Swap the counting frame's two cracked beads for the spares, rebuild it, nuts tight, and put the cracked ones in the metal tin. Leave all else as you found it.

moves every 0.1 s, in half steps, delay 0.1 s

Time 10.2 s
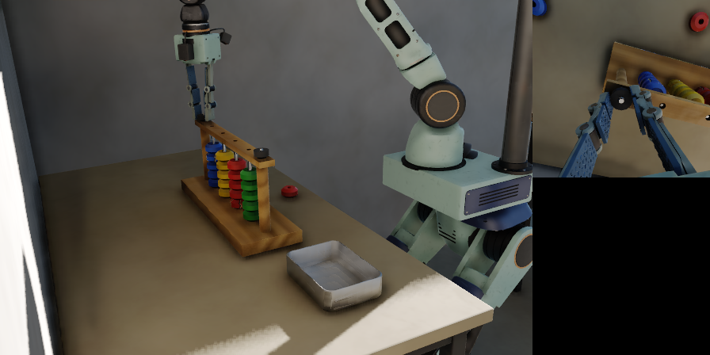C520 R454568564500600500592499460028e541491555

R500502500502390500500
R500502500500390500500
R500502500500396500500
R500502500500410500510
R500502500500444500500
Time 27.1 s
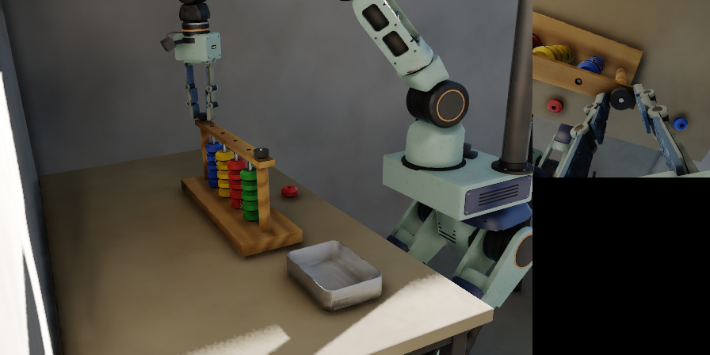C520 R454568564500600500428500569038e538494538

R502500500500604500500
R500500500500592500500
R500500500500554500500
R500500500500518500500
R500500500
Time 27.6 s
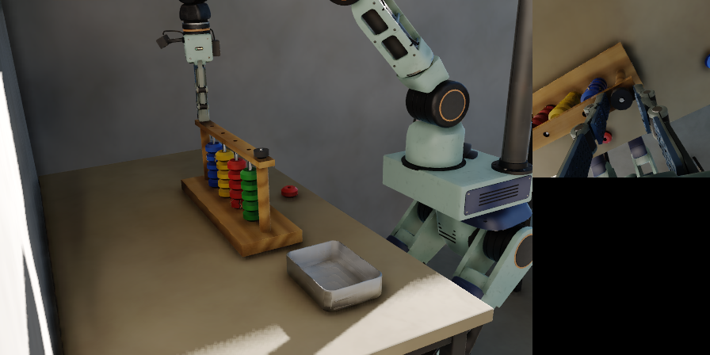C520 R454568564500600500484500599038e537496534

R500500500500500500482
R500500500
hold
hold
hold
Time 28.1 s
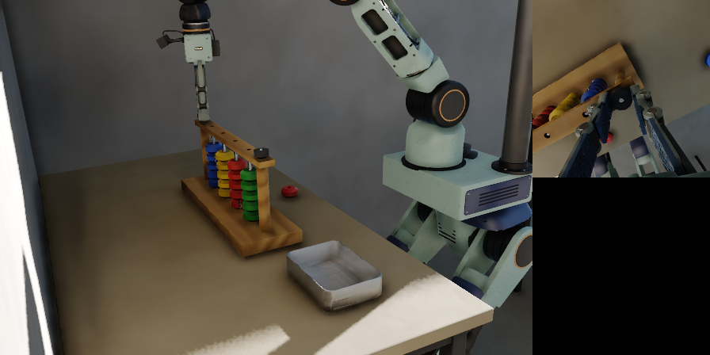C520 R454568564500600500484500599029e537496534

hold
R500500500500492500500
R500500500500460500500
R500500500500424500500
R500500500500402500500
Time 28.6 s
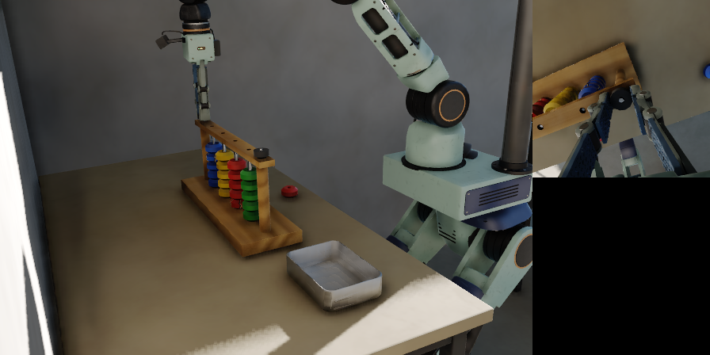C520 R454568564500600500464500593028e537495535

R500500500502392498500
R500500500502390498500
R500500500500390500500
R500500500500390500500
R500500500500392498500
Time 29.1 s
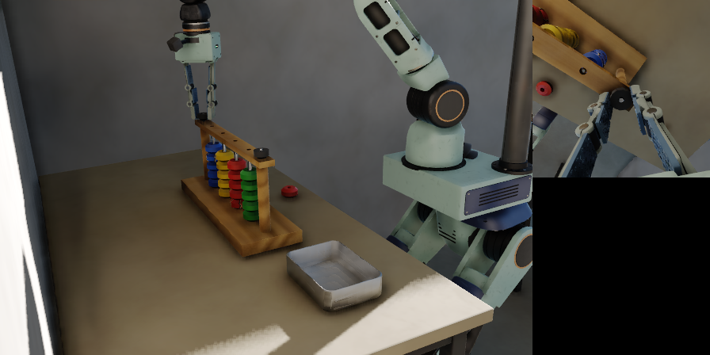C520 R454568564500600500400500508028e539493541

R500500500500390498500
R500500500500388498500
R500500500500388498500
R498500500502390498500
R498500500502390500500
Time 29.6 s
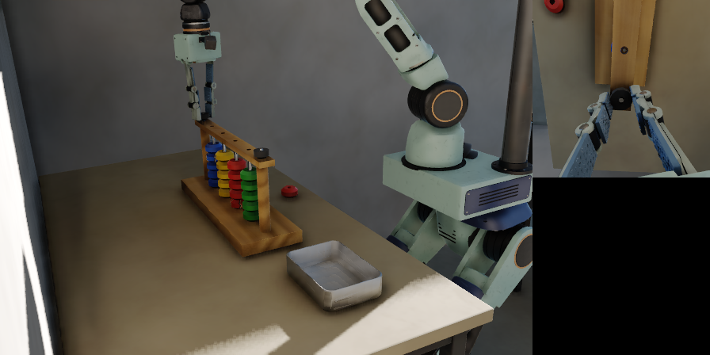C520 R454568564500600499443500418028e540492547

R500502500502390500500
R498502500502390500500
R498502500502390500500
R498502500502390500500
R498502500502390500500
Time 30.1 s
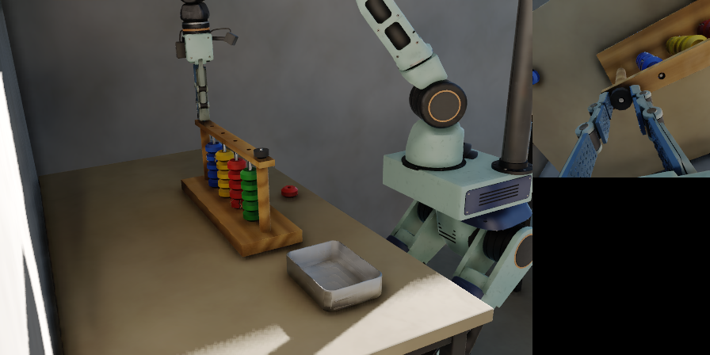C520 R454568564500600499532499405028e540491551

R500502500502390500500
R500502500502390500500
R500502500502390500500
R500502500500390500500
R500502500500388500500
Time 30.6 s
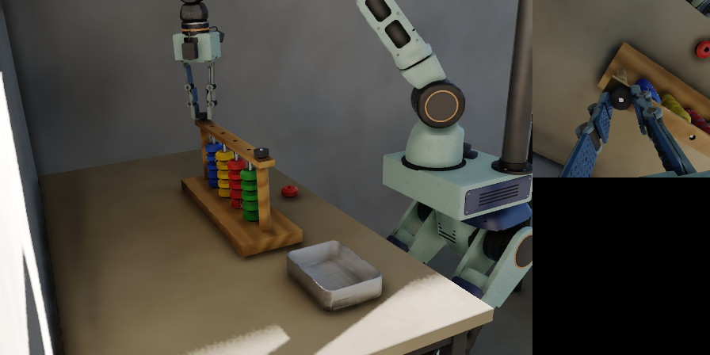C520 R454568564501600500600499491028e541491556

R500502500500392500500
R500502500500396500500
R500502500500410500510
R500502500500446500509
R500502500500480500500
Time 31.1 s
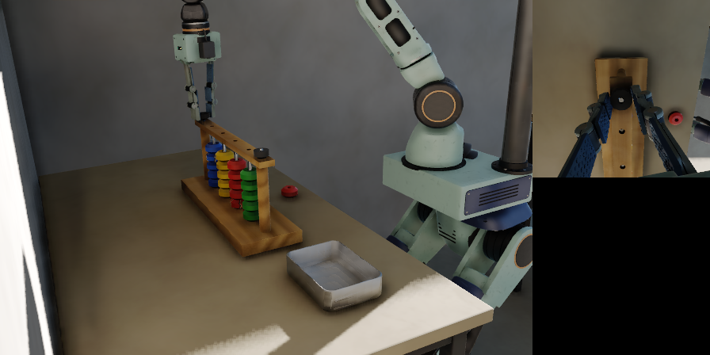C520 R454568564500600500574500568038e541491560

hold
hold
hold
R500498500500536500500
R500498500500572500500
R500500500500592500500
